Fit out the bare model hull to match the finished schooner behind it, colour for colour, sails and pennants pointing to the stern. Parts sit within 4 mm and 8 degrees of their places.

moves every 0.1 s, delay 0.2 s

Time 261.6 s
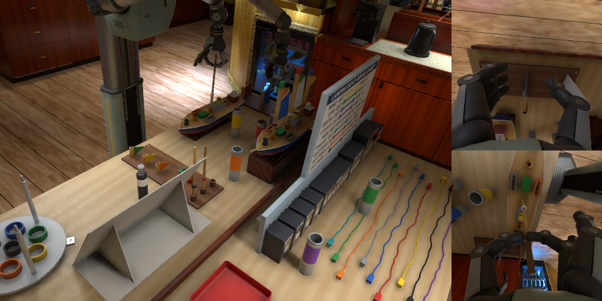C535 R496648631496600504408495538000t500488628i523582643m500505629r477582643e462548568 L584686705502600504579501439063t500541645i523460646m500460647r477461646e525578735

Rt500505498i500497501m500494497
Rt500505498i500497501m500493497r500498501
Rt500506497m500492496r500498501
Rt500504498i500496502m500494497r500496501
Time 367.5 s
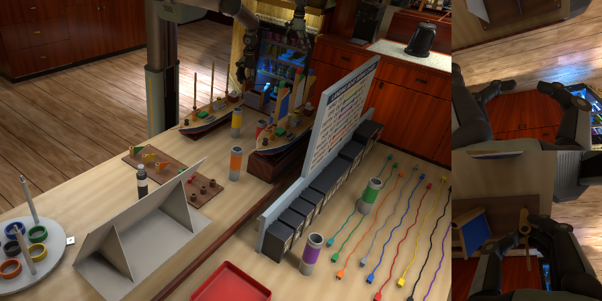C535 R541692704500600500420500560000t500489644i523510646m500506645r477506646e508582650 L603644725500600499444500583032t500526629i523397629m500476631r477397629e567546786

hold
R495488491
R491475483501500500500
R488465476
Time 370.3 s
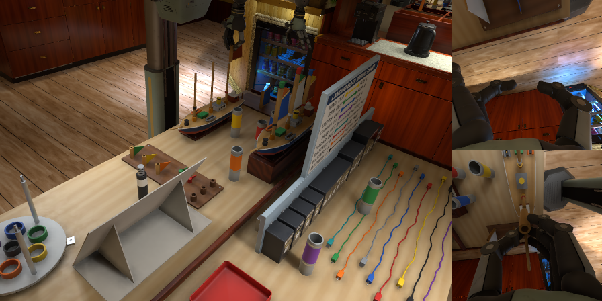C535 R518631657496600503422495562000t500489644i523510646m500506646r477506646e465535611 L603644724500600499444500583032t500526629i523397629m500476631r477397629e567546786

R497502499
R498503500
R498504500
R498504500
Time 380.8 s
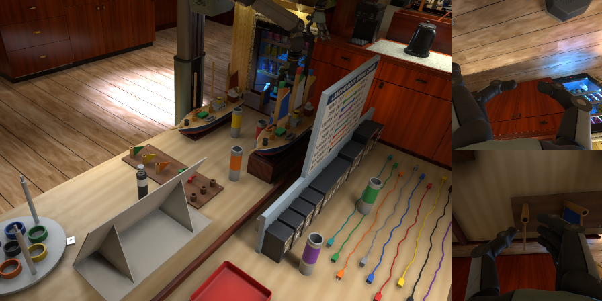C535 R592681660500600500420500560034t500473645i523525647m500525647r477525647e525573663 L640644771500600499444500583032t500526629i523397629m500476631r477397629e605546833

hold
R502507504500503500500
R506516506500506500500
R504522505500506500500
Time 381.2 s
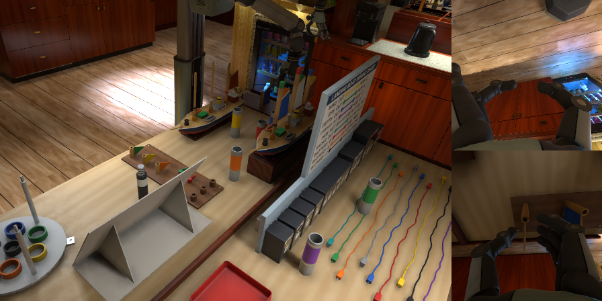C535 R593681660500600500421500561034t500473645i523525647m500525647r477525647e525573663 L640644771500600499444500583032t500526629i523397629m500476631r477397629e605546833

R501523502500504500500
R498521500
R498516500
R498508500
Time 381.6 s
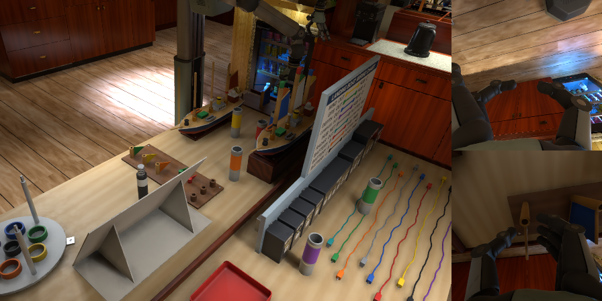C535 R595691662499600501425499566034t500473645i523525647m500525647r477525647e529580667 L640644772500600499444500583032t500526629i523397629m500476631r477397629e605546833

hold
hold
hold
Rr500499500
R498498499499499499500t500503499i500498499m500498499r500498499
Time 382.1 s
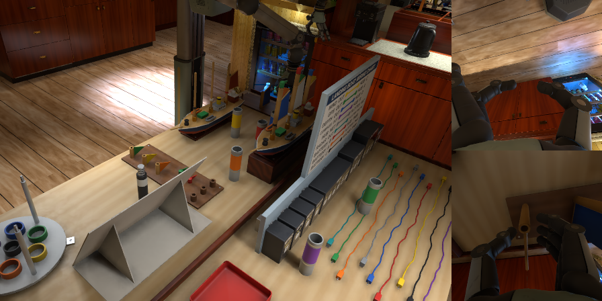C535 R595695662500600500425500566034t500473645i523525647m500525647r477525647e529584668 L640644771500600499444500583032t500526629i523397629m500476631r477397629e605546833

Rt500501500i500498500m500499500r500498500
Rt500504500i500495500m500495500r500495500
Rt500504500
Ri500495500m500495500r500495500
Rt500504500i500495500m500495500r500495500
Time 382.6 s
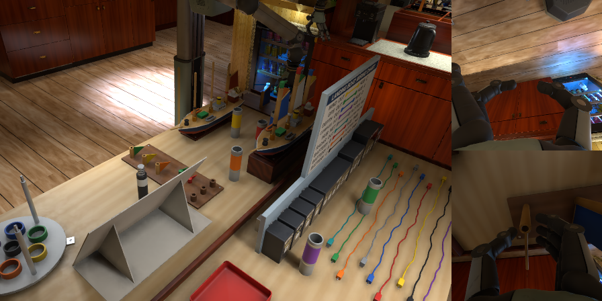C535 R594694661501600500425501566031t500475645i523523646m500523646r477523647e529583667 L640644771500600499444500583032t500526629i523397629m500476631r477397629e605546833

Rt500504500i500495500m500495500r500495500
Ri500495500m500495500r500495500
Rt500504500i500495500m500495500r500495500
Rt500504500i500495500m500495500r500495500
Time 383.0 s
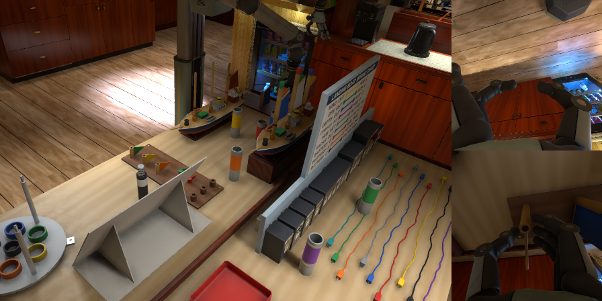C535 R595694661501600500425501566021t500479644i523517647m500517647r477517647e529583667 L640644771500600499444500583032t500526629i523397629m500476631r477397629e605546833

Ri500495500m500495500r500495500
Rt500504501i500495500m500495500r500495500
Rt500504501i500495500m500495500r500495500
Rt500504500i500495500m500495500r500495500
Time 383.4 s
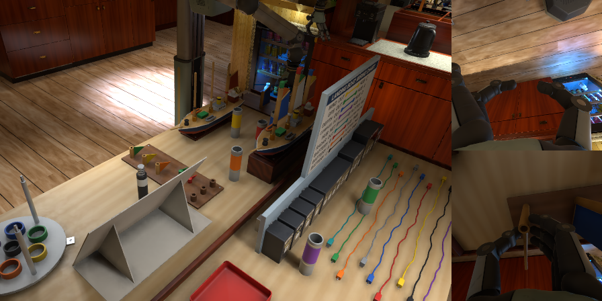C535 R594694662501600500425501566011t500483644i523511647m500512647r477511647e529583667 L640644771500600499444500583032t500526629i523397629m500476631r477397629e605546833

Rt500500499i500499500m500495500r500495500
Rt500504498i500497498m500499499r500499499
Rt500508496i500496497m500498498r500498498
Rt500510496i500495497r500498498
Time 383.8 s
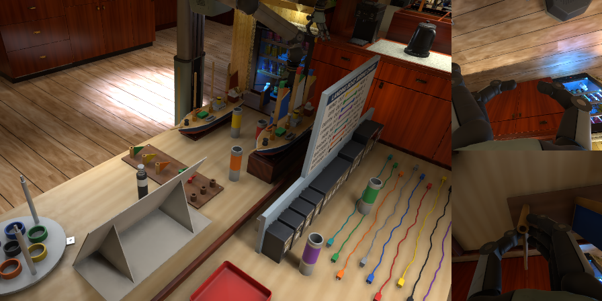C535 R594694662501600500425501566003t500485645i523509647m500506647r477506647e529583667 L640644771500600499444500583032t500526629i523397629m500476631r477397629e605546833

Rt500507498i500496499
Ri500495498
R498497500t500505498
R498488500t500505498
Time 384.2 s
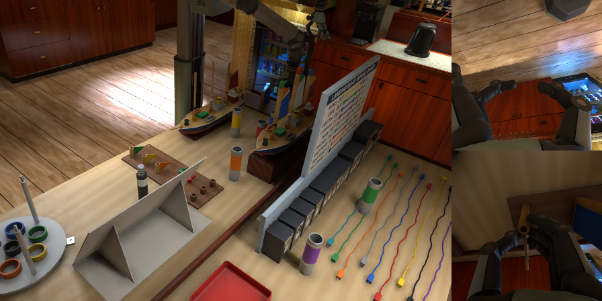C535 R594695661500600500425501566000t500488644i523509646m500506645r477505646e529583667 L640644771500600499444500583032t500526629i523397629m500476631r477397629e605546833

R498477500
R498470501
R498468500
R498472500
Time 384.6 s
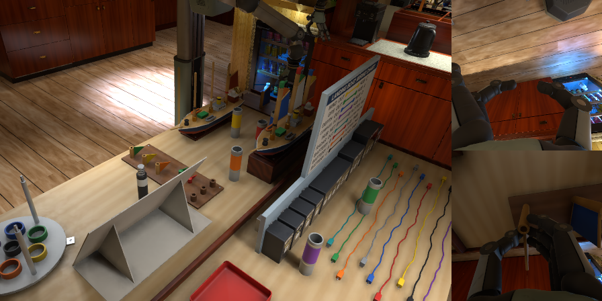C535 R594690661501600500425501566000t500488644i523509646m500506645r477505646e528580665 L640644771500600499444500583032t500526629i523397629m500476631r477397629e605546833

R498478500
R498483501
R499485500
R498490500
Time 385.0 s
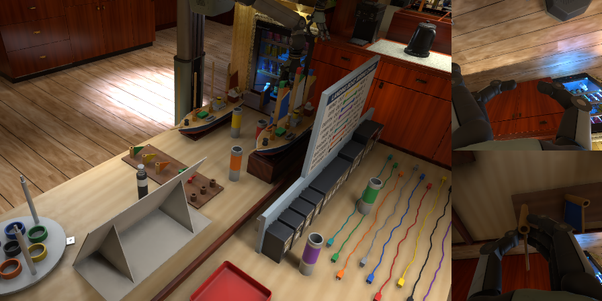C535 R594678661501600499425501566000t500488644i523509646m500506645r477505646e526573663 L640644772500600499444500583032t500526629i523397629m500476631r477397629e605546833

hold
hold
hold
B500498500
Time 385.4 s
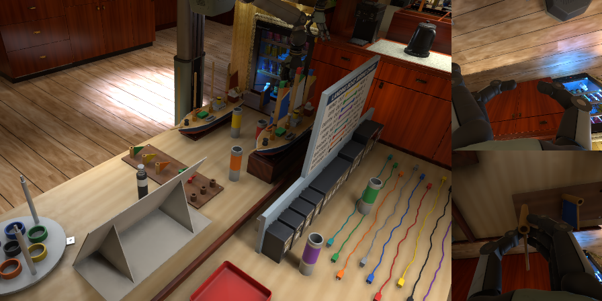C535 R594674661501600500425501566000t500488644i523509646m500506645r477505646e525570663 L640644771500600499444500583032t500526629i523397629m500476631r477397629e605546833

R499499501 B499491500
L498499500 B497480500
B496469500
B495459500
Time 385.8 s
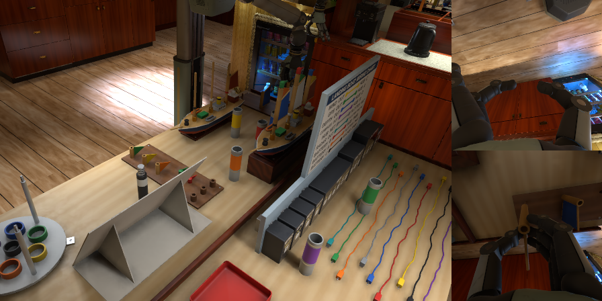C535 R593674660500600499425501566000t500488644i523509646m500506645r477505646e524570662 L640645770499600499444500583032t500526629i523397629m500476631r477397629e604546832

B494450500
B493444500
B492440500
B492436501
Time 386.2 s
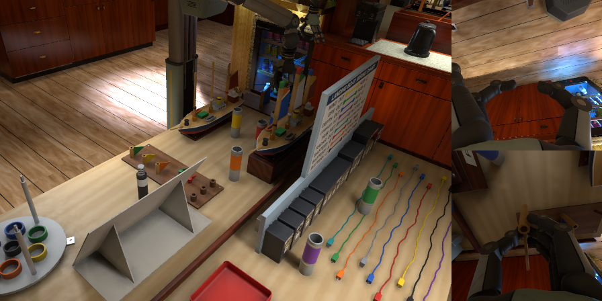C535 R581674644501600500425501566000t500488644i523509646m500506645r477505646e514570648 L627644754500600499444500583032t500526629i523397629m500476631r477397629e593546818

B492434501
R498499500 B492434500
B492436499
B492439500
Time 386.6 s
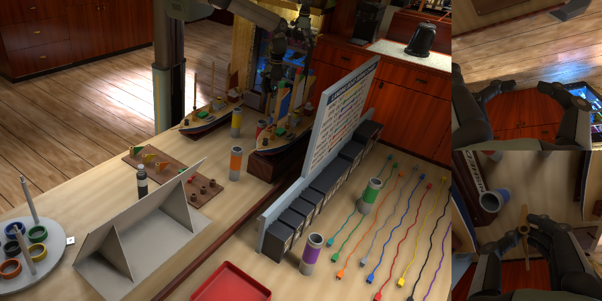C535 R564674622500600499424501566000t500488644i523509646m500506645r477505646e497570626 L610644733499600499444500583032t500526629i523397629m500476631r477397629e576546797

B493444500
Rt500504499i500494498m500498499 B494451500
B495459500
B496468500
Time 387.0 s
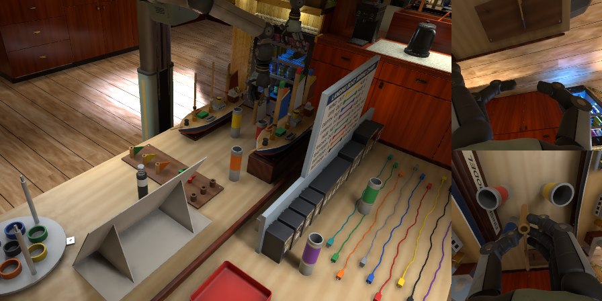C535 R547674601501600500425501566000t500488644i523509646m500506645r477505646e481570605 L593644711500600500444500583032t500526629i523397629m500476631r477397629e560546776

B497479500
B498489500
Rt500506498i500494498
hold
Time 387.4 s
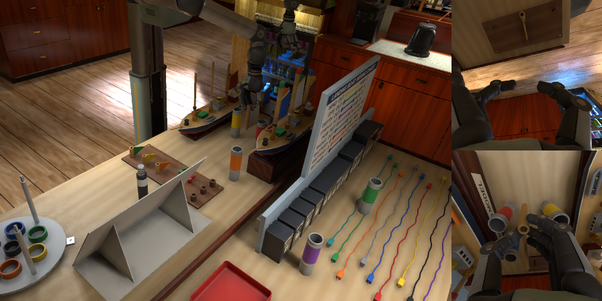C535 R540674591501600500425501566000t500487645i523508647m500505645r477505646e472570593 L586644701500600500444500583032t500526629i523397629m500476631r477397629e551546764

hold
hold
hold
hold
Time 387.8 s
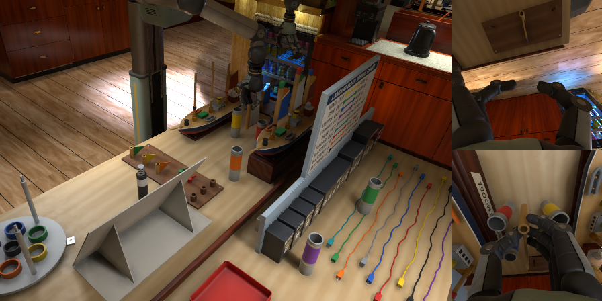C535 R541674592500600499425501566000t500487645i523508647m500505645r477505646e471570593 L586645702499600499444500583032t500526629i523397629m500476631r477397629e550546763

hold
hold
hold
R496486505
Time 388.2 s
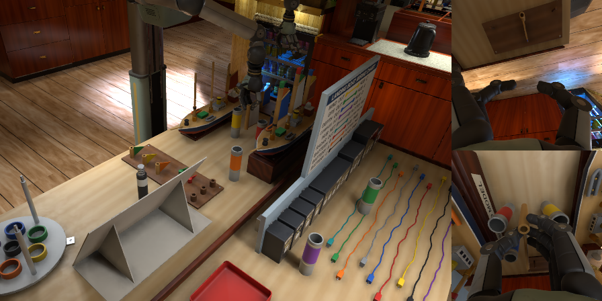C535 R540674591501600500425501566000t500487645i523508647m500505645r477505646e471570593 L586644701500600499444500583032t500526629i523397629m500476631r477397629e550546763

R491472509500499500500
R484463515
R479462521501499501500
R477461524501498501500
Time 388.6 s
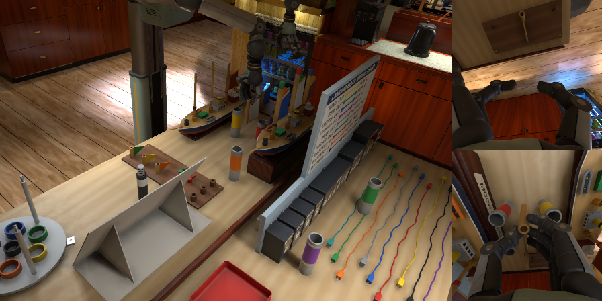C535 R539668593501600499424501565000t500487645i523508647m500505645r477505646e469566591 L586644702499600499444500583032t500526629i523397629m500476631r477397629e550546763

R476462526t500507497i500492497m500497499e485474495
R476462526501498501500t500508497m500496499r500497499e486469499
R476461527e487468502
R476462527501499501500t500509497e487466505
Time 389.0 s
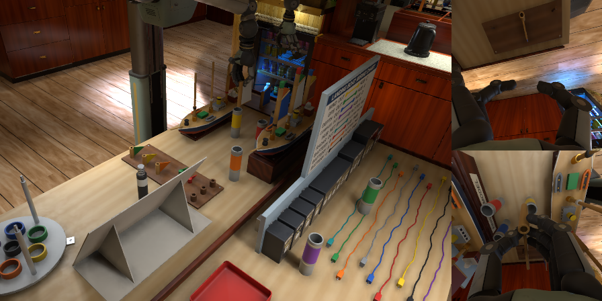C535 R528650605500600500423500563000t500487645i523508647m500505645r477505646e461555586 L586644701500600499444500583032t500526629i523397629m500476631r477397629e550546763

R476462527501498501500t500509496i500492496r500497499e487467507
R476462526e487466510
R476462526501499501500e486470509
R476462526501498501500e486474508
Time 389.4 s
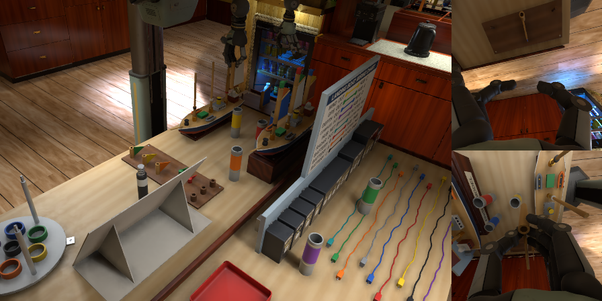C535 R518633616500600501421499561000t500488645i523508647m500505645r477505646e453540587 L586644702499600499444500583032t500526629i523397629m500476631r477397629e550546763

R477462526501498501500e485471512
R477464526e485472513
R478467525501499501500
R481479521501498501500
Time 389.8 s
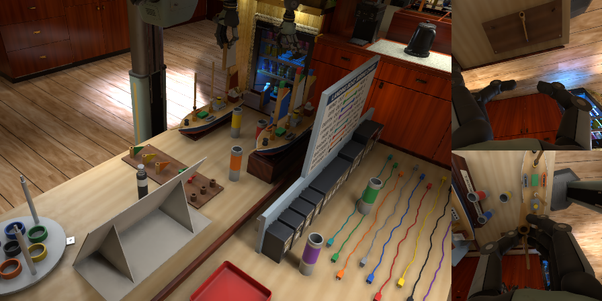C535 R508617627499600501420499559000t500488645i523508646m500505645r477505646e445527591 L586644701500600499444500583032t500526629i523397629m500476631r477397629e550546763

R486493516
R492500508t500507497i500493497
R497500502t500505498m500498499r500498500
hold
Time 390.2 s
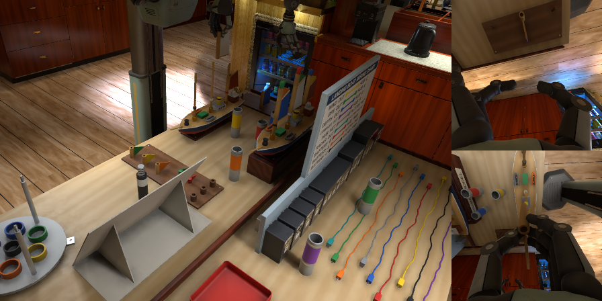C535 R501610635498600501418498558000t500488645i523508646m500505645r477505646e441521593 L586644702500600499444500583032t500526629i523397629m500476631r477397629e550546763

hold
Ri500494498r500498499
hold
hold
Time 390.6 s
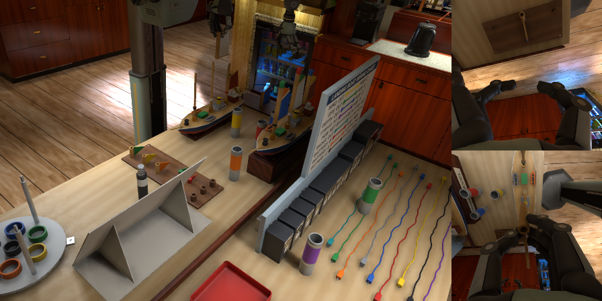C535 R501610635498600502419497558000t500487645i523508646m500505645r477505647e441521593 L586644701500600499444500583032t500526629i523397629m500476631r477397629e550546763

R498500500
hold
R498499500
hold
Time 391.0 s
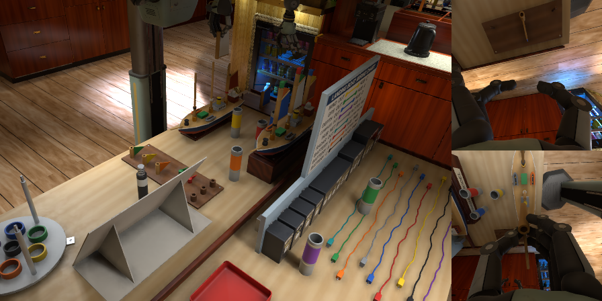C535 R501610635498600502419497558000t500487645i523508647m500505645r477505646e441521593 L586644702500600499444500583032t500526629i523397629m500476631r477397629e550546763

hold
R494500496501502500500
R490501492502503500500
R490502492503502499500
R492501494502502499500
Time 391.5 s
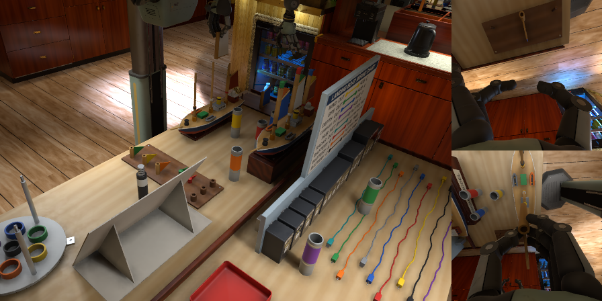C535 R500610634498600503420497559000t500487645i523508647m500505645r477505646e440521592 L586644702500600499444500583032t500526629i523397629m500476631r477397629e550546763

R494501496
R497501498
R499503500
R499504501
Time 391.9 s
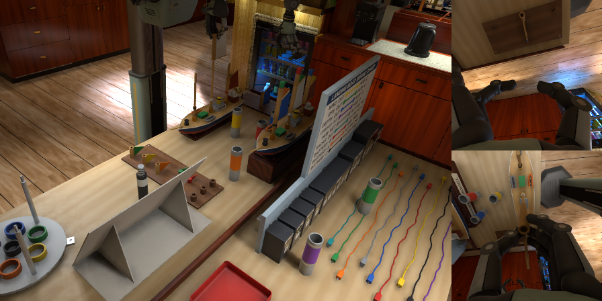C535 R497611632499600505421496561000t500487645i523508647m500505645r477505646e435524589 L586644701500600499444500583032t500526629i523397629m500476631r477397629e550546763

R499504501
R499503500
R498503500
R498503501
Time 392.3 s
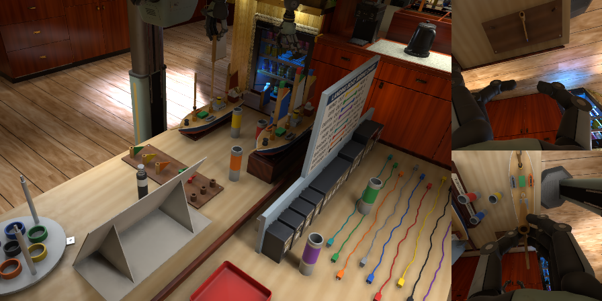C535 R497613632499600505421496561000t500487645i523508647m500505645r477505646e436525588 L586644702500600499444500583032t500526629i523397629m500476631r477397629e550546763

hold
hold
hold
R499510500
R499522500e509509498
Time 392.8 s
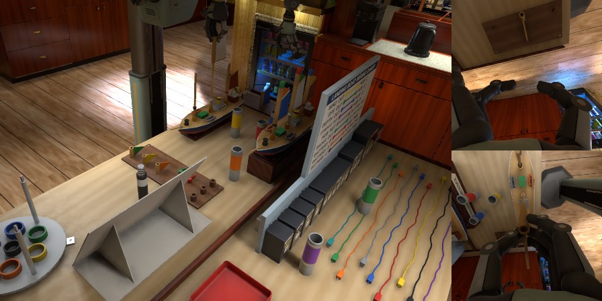C535 R497614632499600505421496561000t500487645i523508647m500505645r477505646e436525588 L586644702500600499444500583032t500526629i523397629m500476631r477397629e550546763

R499532501e513513497
R499537501500500501500e516517495
R499540501e518520495
R499541501t500507498i500492497m500497499r500498499e518521496
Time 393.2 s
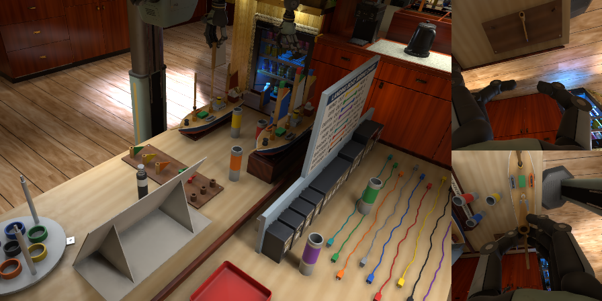C535 R497623632499600505421496561000t500487645i523508647m500505645r477505646e440529587 L586644702500600499444500583032t500526629i523397629m500476631r477397629e550546763

R499540501t500508497
R499539502500500500500t500509496i500492496m500496498r500497498
R499538501
R499536501
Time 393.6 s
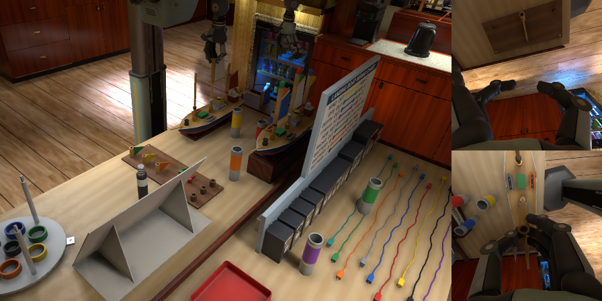C535 R498641632497600505421495561000t500487645i523508647m500505645r477505646e447537585 L586644701500600499444500583032t500526629i523397629m500476631r477397629e550546763

R498529501t500508497r500497499
R499519501500501500500e509510501
R499509500t500507497i500493497m500497499r500498499
Rt500505498m500498499r500498499
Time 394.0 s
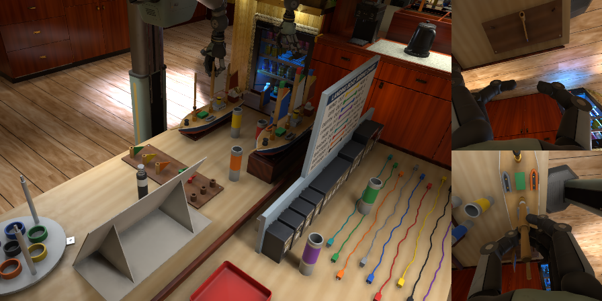C535 R498657633497600505421494561000t500488645i523508646m500504645r477505646e454547584 L586644701500600499444500583032t500526629i523397629m500476631r477397629e550546763

hold
hold
hold
hold
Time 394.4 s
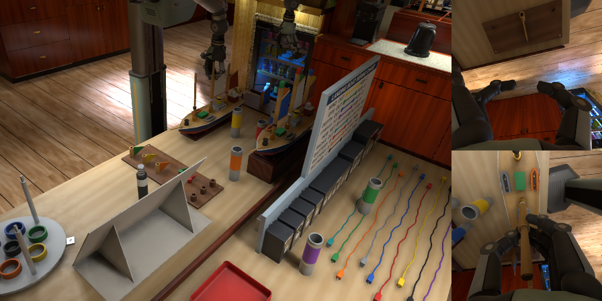C535 R498659633497600505422494562000t500487645i523508646m500505645r477505646e455548585 L586644702500600499444500583032t500526629i523397629m500476631r477397629e550546763

hold
R499499500
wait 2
Rt500504498i500495498m500499499r500499499
Rt500501500i500498500m500499500r500499500
Rt500499500i500501500m500501500r500501500
hold
Rt500499500i500501499m500501500r500502500
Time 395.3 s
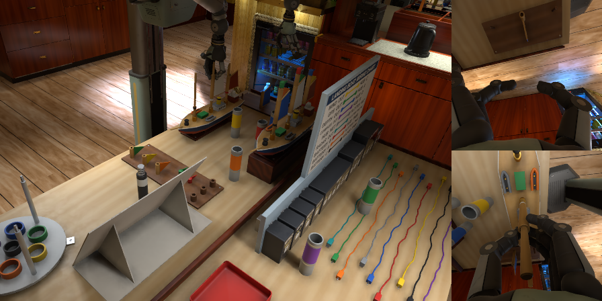C535 R498659633497600505422494562001t500486645i523508647m500505645r477505646e455548585 L586644702500600499444500583032t500526629i523397629m500476631r477397629e550546763

Rt500499500m500502500
Rt500497500i500503500m500503500r500504500
Rt500493499i500509500m500509500r500509500
Rt500490499i500511500m500513501r500513500
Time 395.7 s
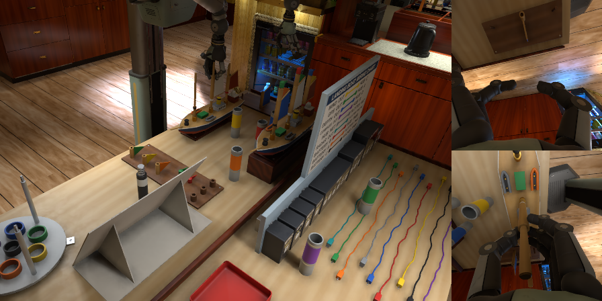C535 R498659633497600505422494562004t500485645i523510646m500506645r477507646e455548585 L586644702500600499444500583032t500526629i523397629m500476631r477397629e550546763

Rt500488500i500512500m500515501r500515501
Rt500492500i500509500m500512501r500512501
hold
Rt500499500
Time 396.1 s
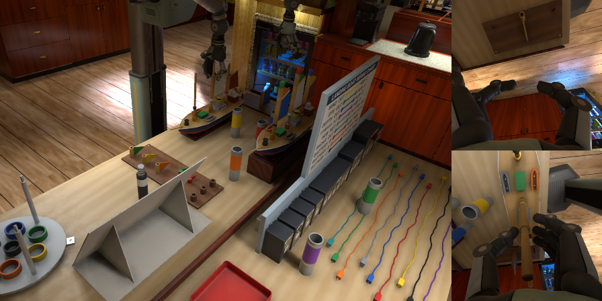C535 R498659633497600505422494562026t500475645i523521646m500519646r477520646e455548585 L586644702500600499444500583032t500526629i523397629m500476631r477397629e550546763

hold
R499498500
R499492500
R499485501
R499479501
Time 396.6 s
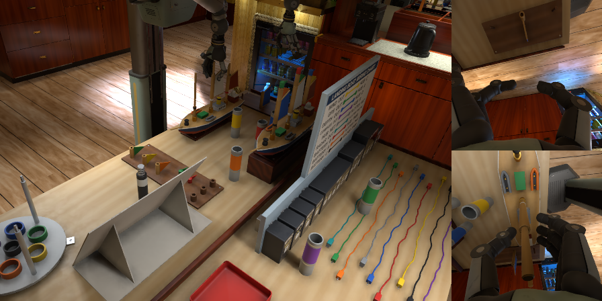C535 R498659633497600505422494562034t500473645i523525646m500524646r477525647e455548585 L586644702500600499444500583032t500526629i523397629m500476631r477397629e550546763

R498477500
R498478500
R499481500
R499488500
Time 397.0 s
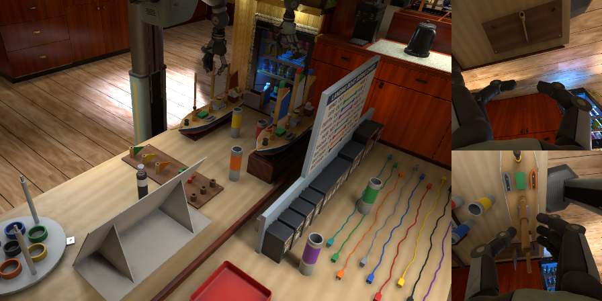C535 R498652633497600505422494562034t500473645i523525646m500525646r477525647e452543585 L586644702500600499444500583032t500526629i523397629m500476631r477397629e550546763

hold
hold
hold
R503495508498499499500
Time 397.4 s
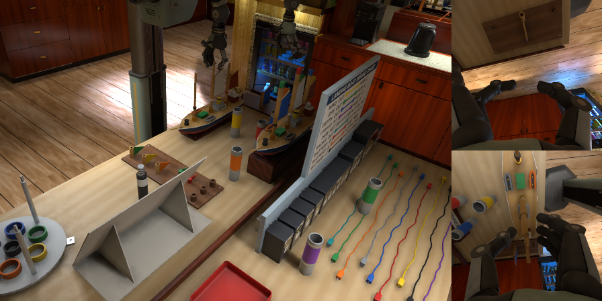C535 R498646633497600505422494562034t500473645i523525646m500525646r477525647e450541585 L586644702500600499444500583032t500526629i523397629m500476631r477397629e550546763

R507490515497498498500
R508489517497498497500e514489516
R507491515497499498500
R504494509
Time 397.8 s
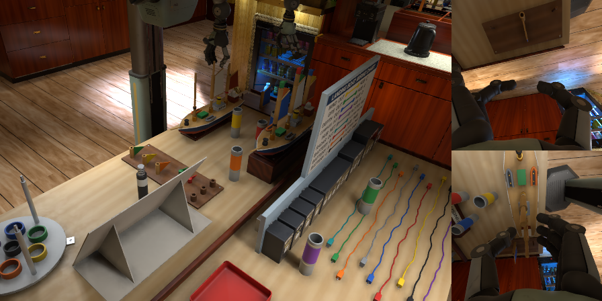C535 R500643637498600502420497560034t500473645i523525646m500525646r477525647e453539588 L586644701500600500444500583032t500526629i523397629m500476631r477397629e550546763

hold
hold
R498500499500500499500
hold
